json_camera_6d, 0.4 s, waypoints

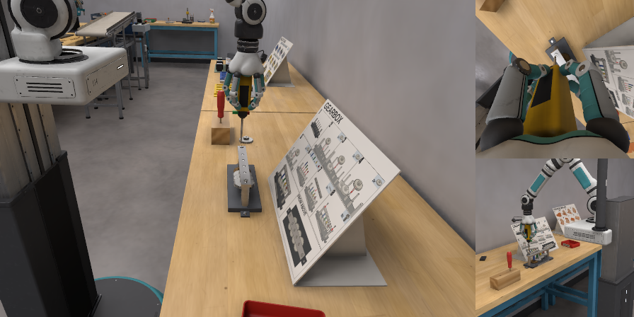R 18 -166 971, -6 89 46, 6 46 -88, 42, tips 0 -26 145, 24 -8 146, 19 24 145, -18 25 145, -27 -9 146. Base. Camera 1372, 3 -89 -44
{"arm": {"position": [0.018, -0.166, 0.971], "rotation": [0.996, 0.023, 0.082, 0.063, 0.464, -0.884], "gripper": 0.042, "thumb": [0.000, -0.026, 0.145], "index": [0.024, -0.008, 0.146], "middle": [0.019, 0.024, 0.145], "ring": [-0.018, 0.025, 0.145], "little": [-0.027, -0.009, 0.146]}, "base": [0.000, 0.000, 0.000]}

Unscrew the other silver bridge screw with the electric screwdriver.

{"arm": {"position": [0.020, -0.154, 0.977], "rotation": [0.996, 0.023, 0.083, 0.063, 0.464, -0.884], "gripper": 0.027, "thumb": [0.000, 0.002, 0.127], "index": [-0.015, -0.003, 0.120], "middle": [0.003, -0.004, 0.127], "ring": [-0.003, -0.003, 0.128], "little": [0.014, 0.000, 0.116]}, "base": [0.000, 0.000, 0.000]}
